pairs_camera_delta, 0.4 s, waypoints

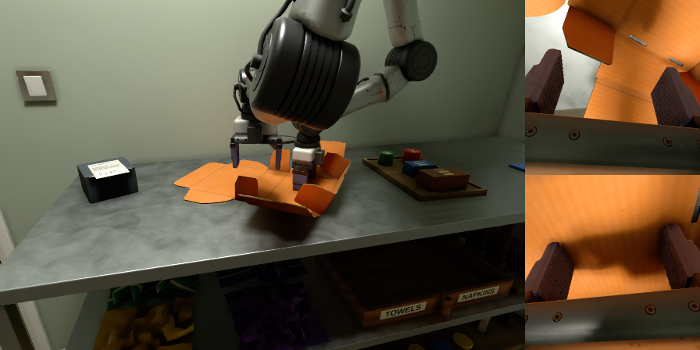R 121 15 858, 0 93 37, 39 -34 85, 89. L -13 -32 711, 0 93 37, 100 3 -7, 89. Base. Camera 347, 0 -93 -37

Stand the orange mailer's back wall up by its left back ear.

R: position x=+1 y=+7 z=+4 rotation rx=+0.2 ry=-0.2 rz=-0.2 grip=+1 | L: position x=-14 y=+34 z=+15 rotation rx=+0.3 ry=+17.1 rz=+6.8 | base forward=+0 left=+0 turn_left=+0.0
